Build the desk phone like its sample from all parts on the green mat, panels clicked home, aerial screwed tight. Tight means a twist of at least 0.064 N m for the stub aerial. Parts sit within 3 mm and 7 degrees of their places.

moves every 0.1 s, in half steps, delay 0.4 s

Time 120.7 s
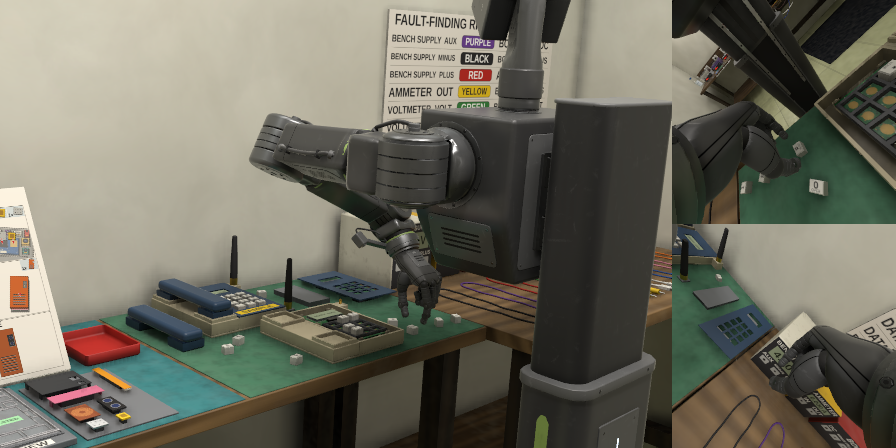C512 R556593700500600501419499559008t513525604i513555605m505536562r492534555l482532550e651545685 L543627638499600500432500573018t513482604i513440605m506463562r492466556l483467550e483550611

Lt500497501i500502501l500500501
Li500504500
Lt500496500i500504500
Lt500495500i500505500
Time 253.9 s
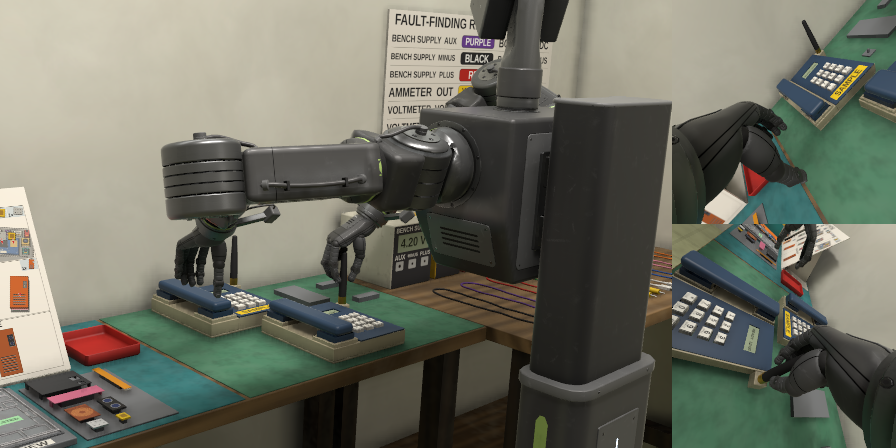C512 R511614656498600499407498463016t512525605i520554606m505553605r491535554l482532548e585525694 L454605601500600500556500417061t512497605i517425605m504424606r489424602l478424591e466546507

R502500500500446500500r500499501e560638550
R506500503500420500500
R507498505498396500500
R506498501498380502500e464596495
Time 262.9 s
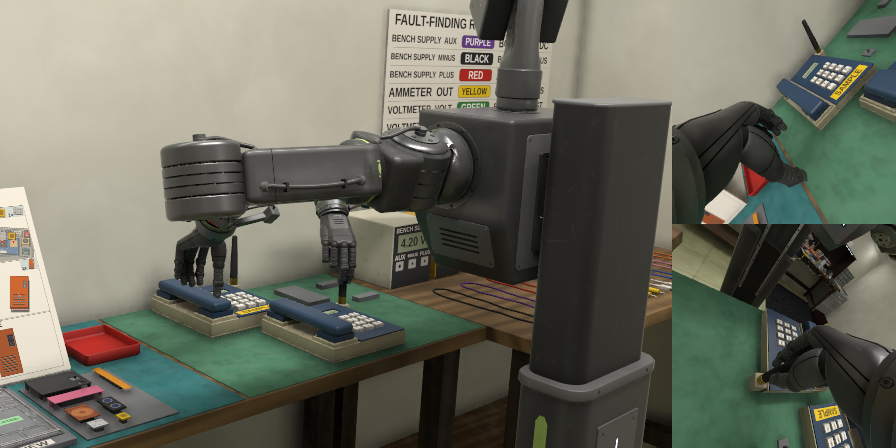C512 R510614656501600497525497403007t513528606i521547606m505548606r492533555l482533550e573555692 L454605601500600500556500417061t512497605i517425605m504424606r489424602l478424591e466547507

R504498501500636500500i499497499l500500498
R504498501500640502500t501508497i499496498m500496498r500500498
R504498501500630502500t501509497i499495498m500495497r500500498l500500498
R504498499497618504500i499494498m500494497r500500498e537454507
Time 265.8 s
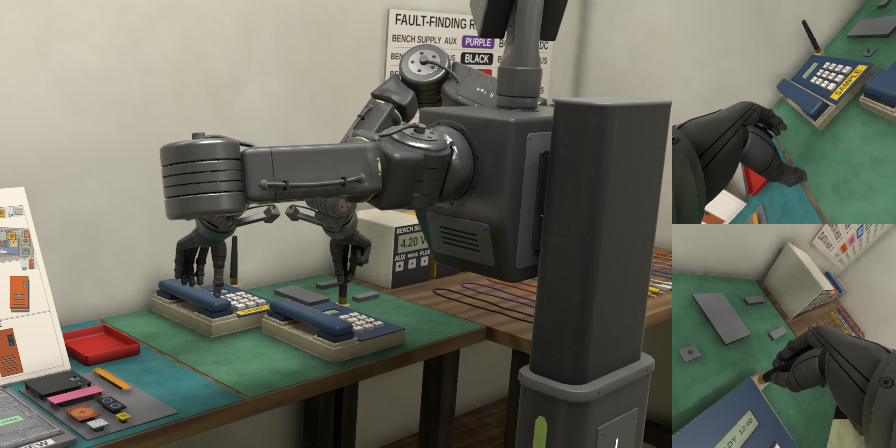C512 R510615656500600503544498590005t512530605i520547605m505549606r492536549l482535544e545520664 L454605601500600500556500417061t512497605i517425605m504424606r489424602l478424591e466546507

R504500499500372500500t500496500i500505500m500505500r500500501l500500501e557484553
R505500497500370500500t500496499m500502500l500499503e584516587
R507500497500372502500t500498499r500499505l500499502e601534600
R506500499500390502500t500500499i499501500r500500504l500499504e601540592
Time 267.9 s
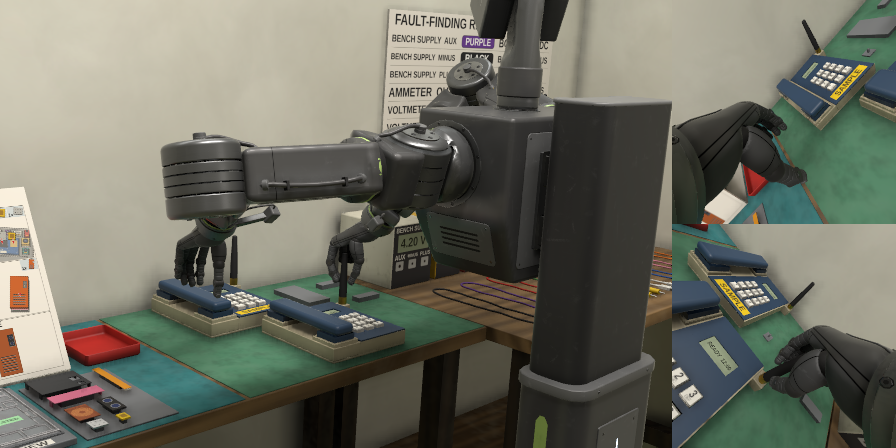C512 R511615655497600501414498552016t513525604i520554605m505554606r492534556l482533550e571526689 L454605601500600500556500417061t512497605i517425605m504424606r489424602l478424591e466546507

R502500498499500496500t500505500i500495500m500494500e503510505
R502500500499500496500i500495500m500494499e502510502
R502498500498502498500t500505500i500495500e500506500
R502498500500518498500t500499500i500494500m500499499
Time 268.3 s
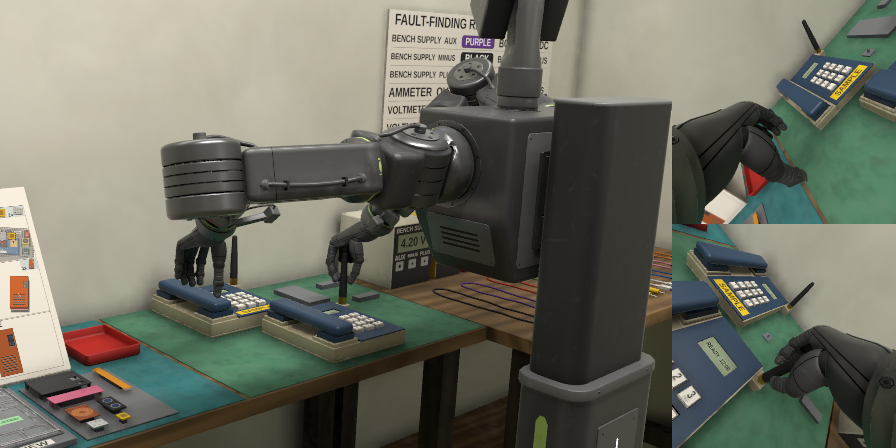C512 R511615656497600501414498552016t513525604i520554605m505554606r492534556l482533550e571526689 L454605601500600500556500417061t512497605i517425605m504424606r489424602l478424591e466546507

R502498498500538500500t500504499i500498499m500497499
R502500498500552500500t501511496i499496497m499493497r500500498l500501499
R502500498500558500500t502517494i498494497m499491496l500500498e454504475
R502500498500560500500t503518493i498492497m499490496r500500497e443482459
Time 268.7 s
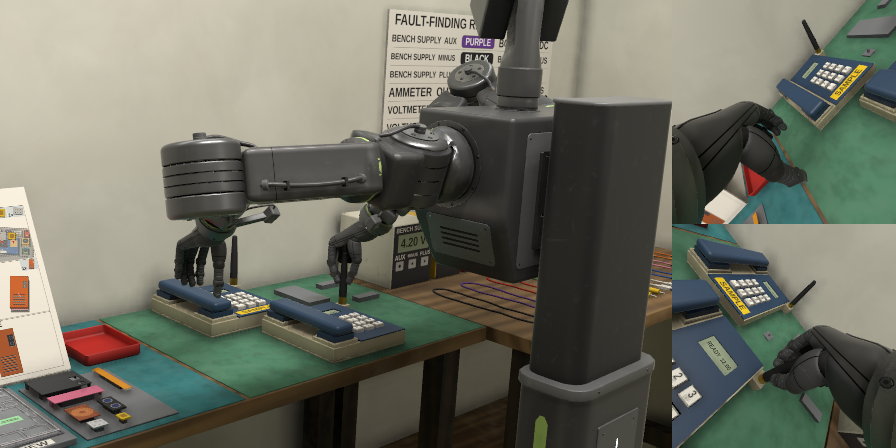C512 R511615656500600500415500552008t513528605i520549606m506549606r492534556l482533550e572527690 L454605601500600500556500417061t512497605i517425605m504424606r489424602l478424591e466546507

R502498498500562500500t503514495i499494498m500492496l501500498e441480455
R502498500500562500500t503511496i499495498m500493497r500500498l501501498e447484456
R502498500500562500500t505512496m500492496r500500498e452480454
R502498500500560500500t506514495i498495498m499491496r500500498l500500498e449474446
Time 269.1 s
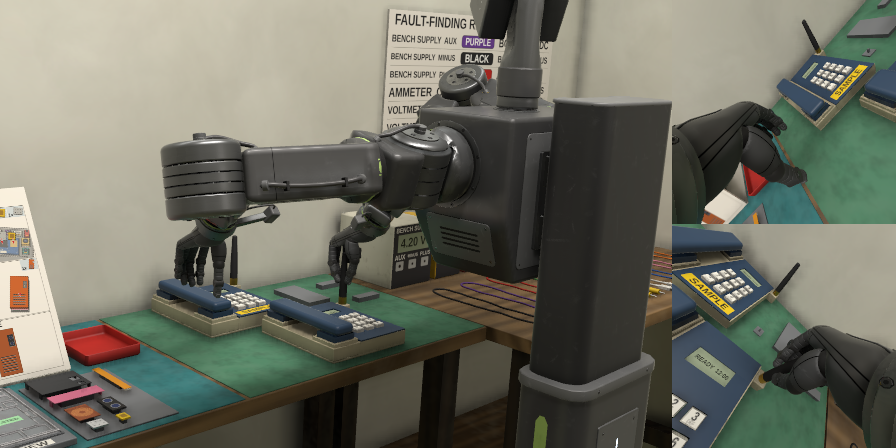C512 R511615656500600499433500574005t511530604i520547605m505549605r492534554l482533548e567529688 L454605601500600500556500417061t512497605i517425605m504424606r489424602l478424591e466546507

R502498498502560500500r500500498l500500498e450466440
R502498498502560498500r500500498e454472443
R504498499500558500500t507511496i499497499r500500498l500500498
R504498501500542500500l500501499
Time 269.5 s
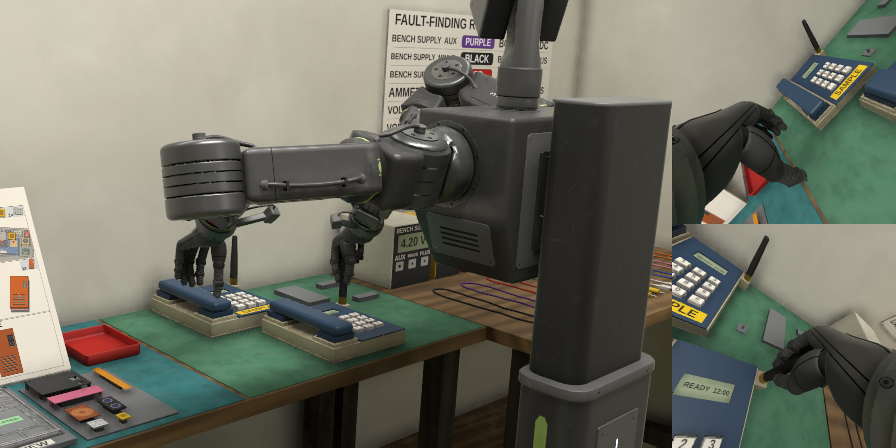C512 R511615656500600499463501593005t510530604i520546605m506549606r492534551l483534546e559525681 L454605601500600500556500417061t512497605i517425605m504424606r489424602l478424591e466546507

Rt508511497i499496499r499501498l500501499
Rt509513496i499495498
Rt509515495i499494498m499490495l500501499
R502498498500502500500t510517493i498494497m499489494r500501499
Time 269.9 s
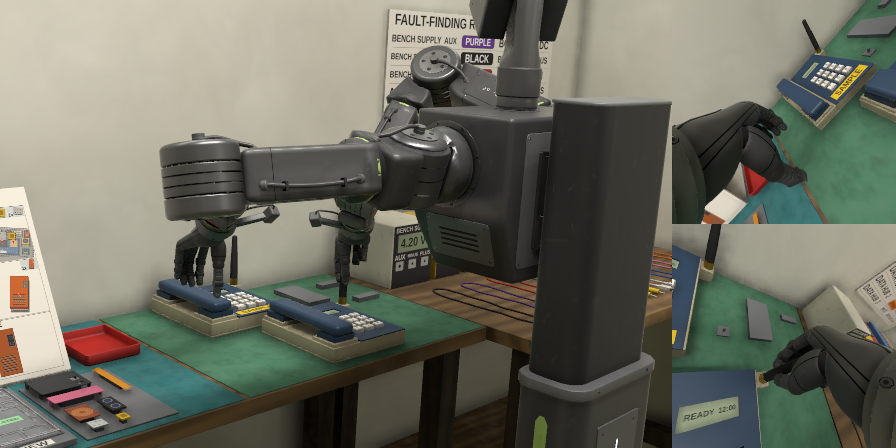C512 R510615655500600500496500600004t509531604i520547605m505549606r492534549l482534544e551521672 L454605601500600500556500417061t512497605i517425605m504424606r489424602l478424591e466546507

hold
Rt510516494i498493497m500490495r500501500
Rr500501500
hold
hold
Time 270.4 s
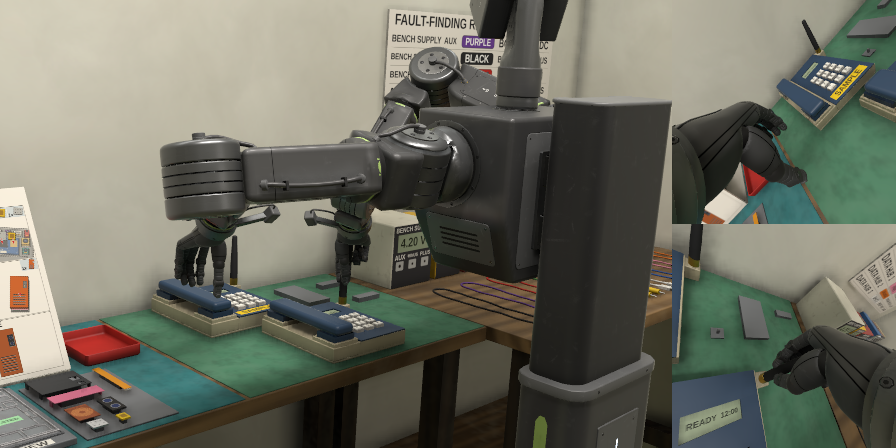C512 R511615655500600500502500600004t509531604i520546605m505549605r491535547l482535543e550521671 L454605601500600500556500417061t512497605i517425605m504424606r489424602l478424591e466546507

R502498500t505508498i499496499m500495498
Rt499500500i499500500m499500500
Rt500499500i500501500m500501500
Rt501499500i500502500m500501500
Rt502498500i500502500m500502500
Rt501497500i500503500m500503500
Rt502491500i500510500m500509499r500498502l500499503
Rt502492500m500507499r500497503
Rr500499505l500498505
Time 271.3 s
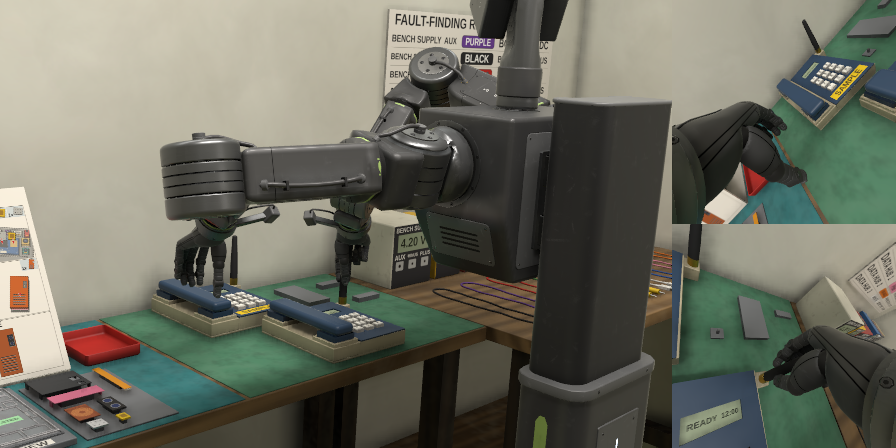C512 R510615655500600500502500600008t509529604i521549605m505551606r492536547l482535543e550521671 L454605601500600500556500417061t512497605i517425605m504424606r489424602l478424591e466546507

Rt501498500i499502500r500500504
Rm501500500r500500503l500500502
Rl500500501
Rr500500502l500500501
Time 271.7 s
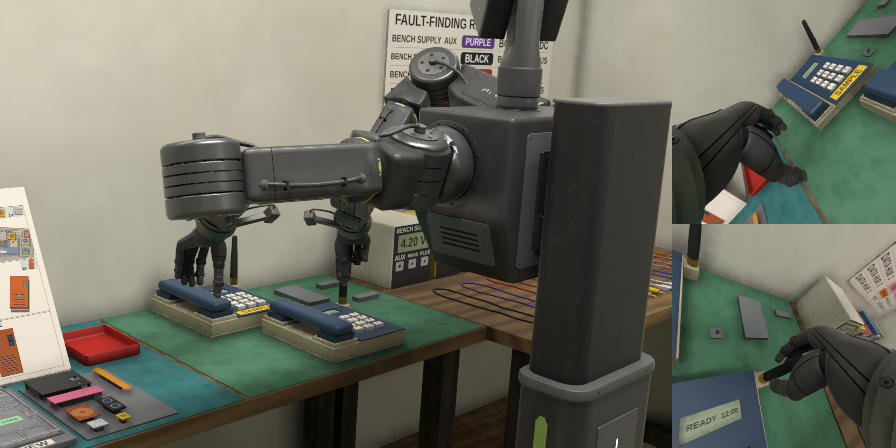C512 R510615656500600500502500600024t511521604i521558605m505558605r492533550l482534545e550521671 L454605601500600500556500417061t512497605i517425605m504424606r489424602l478424591e466546507

Rt501500500
Rl501500501
Rr500500501
hold
Rl500500501
R502496500e499492494
R502474500e503472486
R502446500e512444480
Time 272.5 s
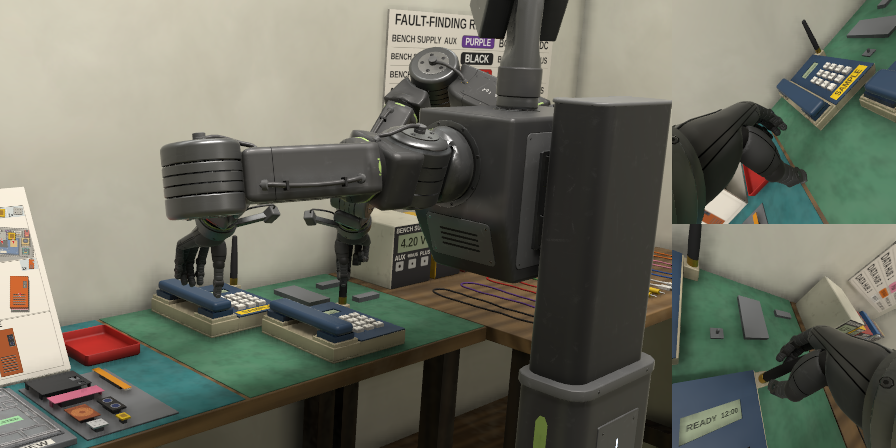C512 R510615655500600500502500600026t513520604i520559605m506559605r492534555l482533549e550521671 L454605601500600500556500417061t512497605i517425605m504424606r489424602l478424591e466546507

R504416501e524414470
R504398499e535404466
R509404504500498500500e541416475
R516420511500494500500e547430486
R542450538500478498500e566446514
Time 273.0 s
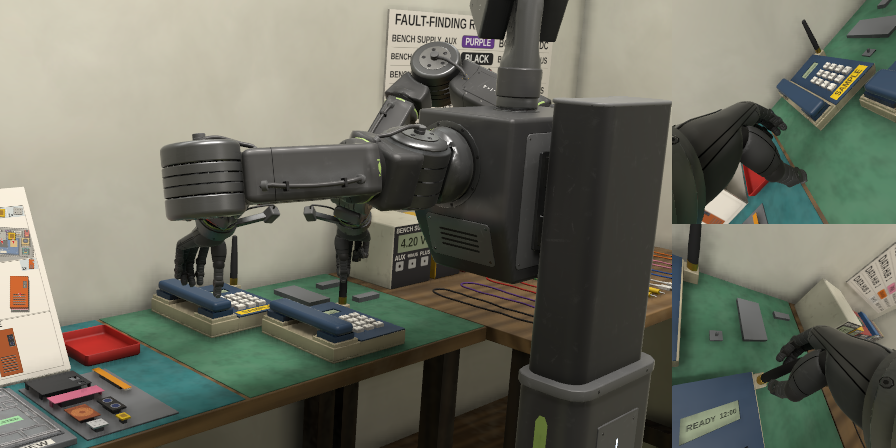C512 R510612656500600500502500600026t513520604i520559605m506559605r492534555l482533550e551517669 L454605601500600500556500417061t512497605i517425605m504424606r489424602l478424591e466546507

R567472565500462498500
R592488586500446500500e632486588
R604496597500438500500e664506604
R610498600500436500500e697538612
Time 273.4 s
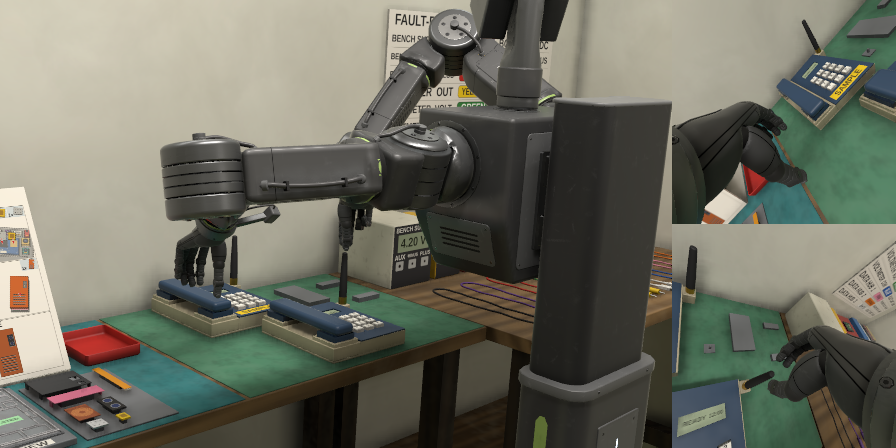C512 R511596656500600500501500600026t513520604i520559605m506559605r492534555l482533550e557503665 L454605601500600500556500417061t512497605i517425605m504424606r489424602l478424591e466546507

R610500598500436500500e729572604
R610500598500436500500e758604580
R610500598500436500500e770638544
R607502593502440500500e753662504
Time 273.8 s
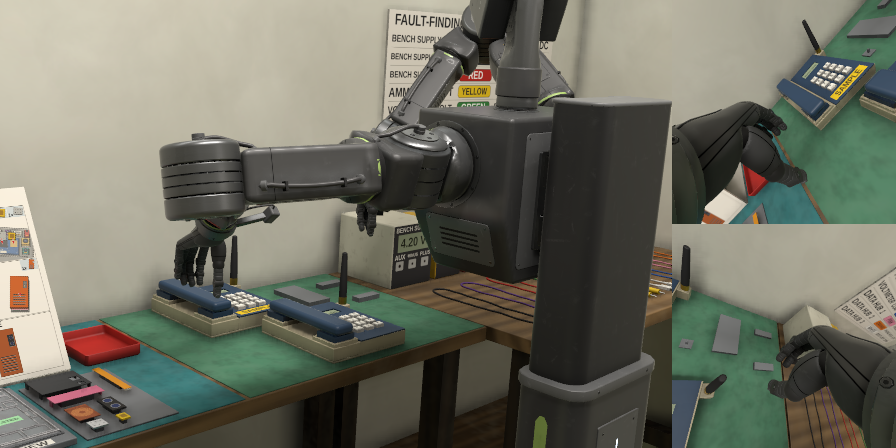C512 R523593669500600500475500597026t513520604i520559605m506559605r492534555l482533550e577498677 L454605601500600500556500417061t512497605i517425605m504424606r489424602l478424591e466546507

R596502585502446500500e719668473
R577502569502456500500e656644460
R556502551502466500500e601606460
R533502531
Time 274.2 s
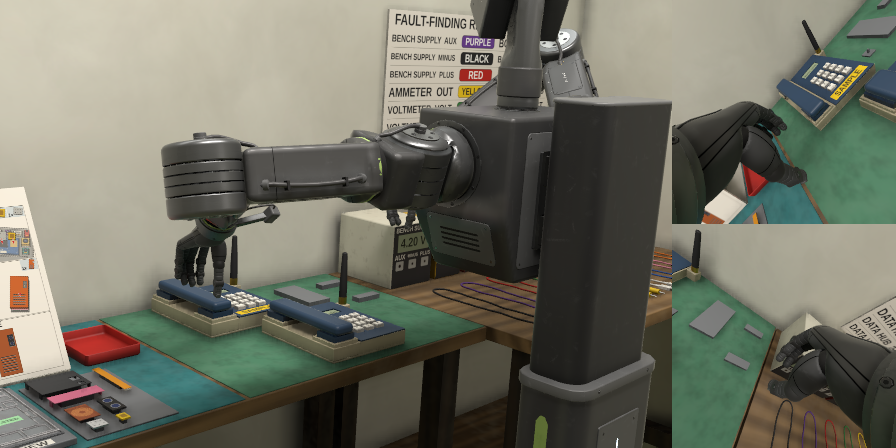C512 R541593685500600499441501581026t513520604i520559605m506559605r492534555l482533550e617513692 L454605601500600500556500417061t512497605i517425605m504424606r489424602l478424591e466546507

R516500513
hold
hold
hold
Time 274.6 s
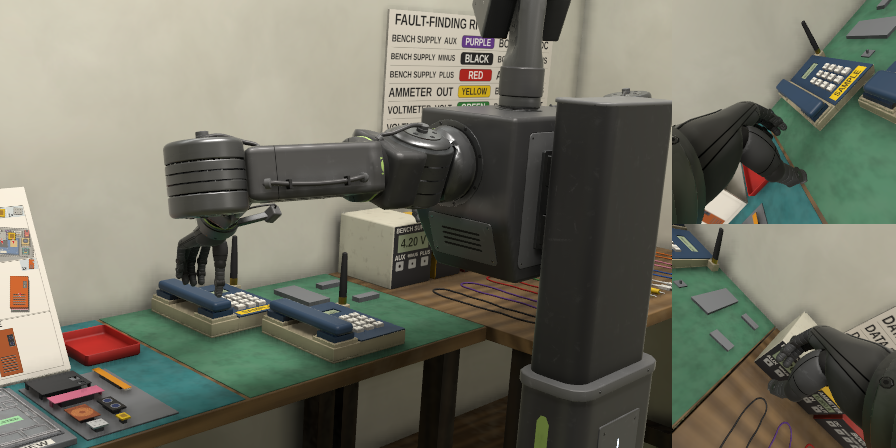C512 R554593698500600499422500562026t513520604i520559605m506559605r492534555l482533550e648537687 L454605601500600500556500417061t512497605i517425605m504424606r489424602l478424591e466546507

hold
hold
hold
hold
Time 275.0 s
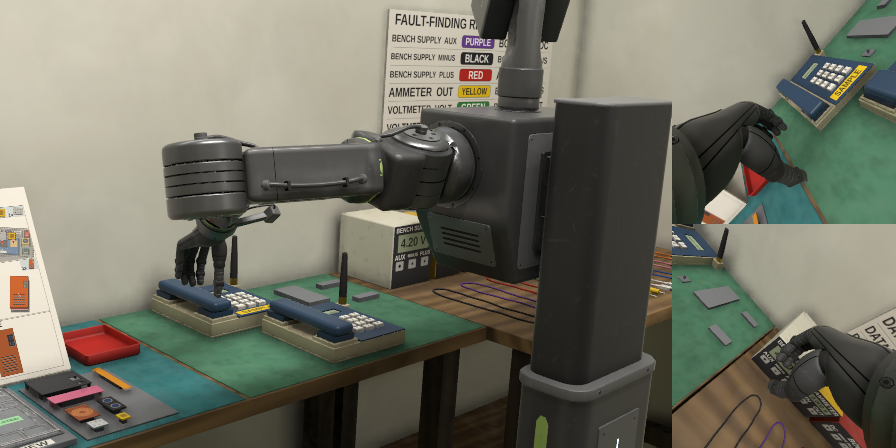C512 R556593700500600500419500559026t513520604i520559605m506559605r492534555l482533550e651541685 L454605601500600500556500417061t512497605i517425605m504424606r489424602l478424591e466546507

hold
hold
hold
hold
